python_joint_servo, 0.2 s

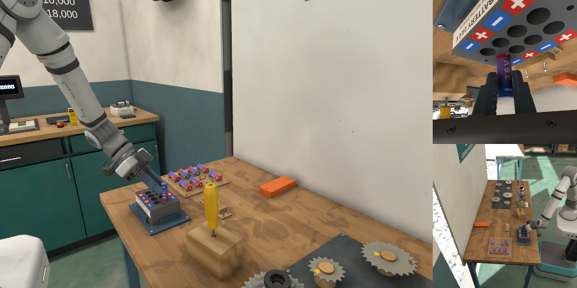R joints -53 31 121 -66 50 -36, 452 264 96, 57 -41 -71, 58 81 0, 17. Torso joints 494. Camera 320 -433 446, 39 87 -31, 91 -42 -3
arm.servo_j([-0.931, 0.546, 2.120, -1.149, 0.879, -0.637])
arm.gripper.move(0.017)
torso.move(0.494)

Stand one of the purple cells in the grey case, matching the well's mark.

arm.servo_j([-0.931, 0.575, 2.122, -1.174, 0.867, -0.598])
arm.gripper.move(0.000)
